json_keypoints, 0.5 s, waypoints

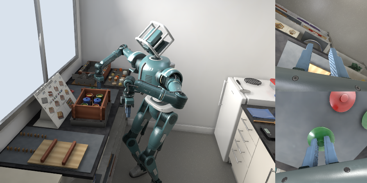R 269 -496 880, 1 0 -100, 6 -100 1, 14. L 448 302 1087, 0 0 -100, 37 93 0, 34. Base. Camera 1108 1329 1838, -52 -73 -44, -83 55 6
{"right": {"points": [268.7, -495.1, 999.8, 268.4, -478.9, 879.7, 270.4, -512.5, 879.9]}, "left": {"points": [448.6, 302.3, 1206.7, 458.3, 327.5, 1086.7, 438.2, 277.0, 1086.8]}, "base": [0.0, 0.0, 0.000]}

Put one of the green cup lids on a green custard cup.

{"right": {"points": [311.3, -445.7, 1096.8, 311.1, -436.1, 976.8, 312.3, -456.1, 976.8]}, "left": {"points": [448.6, 302.3, 1206.8, 458.4, 327.5, 1086.7, 438.2, 277.0, 1086.8]}, "base": [0.1, 0.1, 0.000]}
